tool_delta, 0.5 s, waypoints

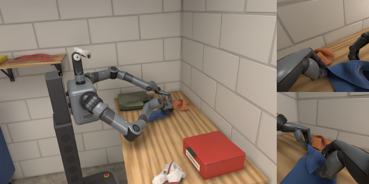R 175 801 1583, -2 83 55, 93 -18 31, 38, tips 17 19 123, 26 74 125, 6 74 125, -15 74 121. L 211 804 1700, 19 91 -37, -98 17 -7, 0, tips 15 -37 124, 24 -50 125, 6 -52 126, -13 -47 121. Base. Camera 844, -2 37 93, 100 6 0

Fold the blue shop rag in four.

R500499462500500500501t500500500i500500500m500500500r500500500 L501500500t508458477i498526487m500515492r499499500 B500500500
